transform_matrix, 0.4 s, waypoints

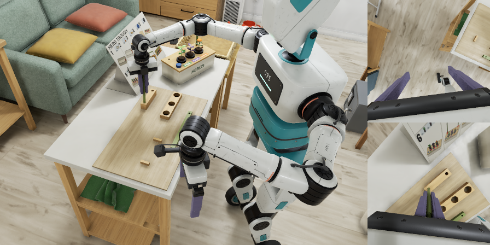R 555 -379 920, 0 0 -100, -99 -14 0, 12. L 504 327 1088, 0 0 -100, 0 -100 0, 128. Base. Camera 660 810 1874, -18 -69 -70, -98 22 4
right matrix: 0.143 -0.990 0.002 0.555 -0.990 -0.143 -0.001 -0.379 0.001 -0.002 -1.000 0.920; gripper: 0.012
left matrix: 1.000 0.001 0.000 0.504 0.001 -1.000 0.000 0.327 0.000 0.000 -1.000 1.088; gripper: 0.128
base: 0.000 0.000 0.000

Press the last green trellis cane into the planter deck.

right matrix: 0.143 -0.990 0.001 0.555 -0.990 -0.143 0.000 -0.379 0.000 -0.001 -1.000 0.948; gripper: 0.000
